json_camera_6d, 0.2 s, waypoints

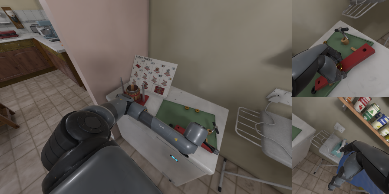R 586 198 123, 0 73 69, 67 -51 54, 96, tips 17 -13 122, 29 106 123, 6 107 125, -18 107 121. L 281 237 572, 0 73 68, -65 52 -56, 27, tips 17 -24 123, 25 -67 125, 6 -68 124, -14 -68 121. Base. Head 42 43. Camera 593, 0 -73 -69
{"right": {"position": [0.586, 0.198, 0.123], "rotation": [-0.746, -0.457, 0.484, 0.666, -0.512, 0.543], "gripper": 0.096, "thumb": [0.017, -0.013, 0.122], "index": [0.029, 0.106, 0.123], "middle": [0.006, 0.107, 0.125], "ring": [-0.018, 0.107, 0.121]}, "left": {"position": [0.281, 0.237, 0.572], "rotation": [0.763, 0.440, -0.473, -0.646, 0.524, -0.555], "gripper": 0.027, "thumb": [0.017, -0.024, 0.123], "index": [0.025, -0.067, 0.125], "middle": [0.006, -0.068, 0.124], "ring": [-0.014, -0.068, 0.121]}, "base": [0.000, 0.000, 0.000], "head": [0.728, 0.756]}

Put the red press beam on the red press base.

{"right": {"position": [0.586, 0.198, 0.123], "rotation": [-0.746, -0.457, 0.484, 0.666, -0.512, 0.543], "gripper": 0.096, "thumb": [0.017, -0.013, 0.122], "index": [0.029, 0.106, 0.124], "middle": [0.006, 0.107, 0.125], "ring": [-0.018, 0.107, 0.121]}, "left": {"position": [0.281, 0.230, 0.565], "rotation": [0.764, 0.440, -0.473, -0.646, 0.524, -0.556], "gripper": 0.012, "thumb": [0.021, -0.062, 0.107], "index": [0.023, -0.045, 0.117], "middle": [0.006, -0.057, 0.120], "ring": [-0.014, -0.062, 0.120]}, "base": [0.000, 0.000, 0.000], "head": [0.727, 0.756]}
